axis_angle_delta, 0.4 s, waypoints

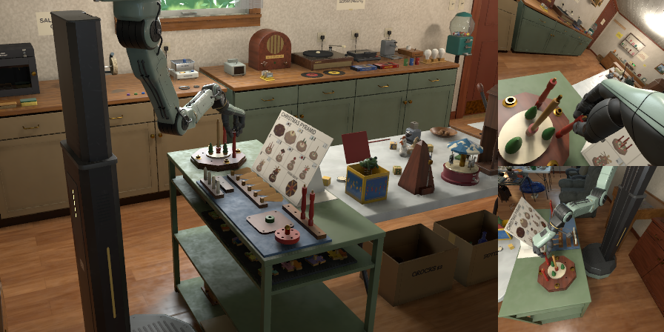R 633 383 949, 9 0 -100, 96 26 8, 6, tips 19 44 148, 30 68 149, 8 70 149, -14 52 67. Base. Camera -529 -1707 1772, 47 79 -38, 86 -51 1

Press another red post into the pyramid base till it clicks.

position: 0.0 0.0 -0.2; rotation: -0.25 0.97 0.01 0.7; gripper: 0.6; thumb: 0.0 -0.1 0.0; index: 0.0 0.1 0.0; middle: 0.0 0.1 0.0; ring: 0.0 0.0 0.0
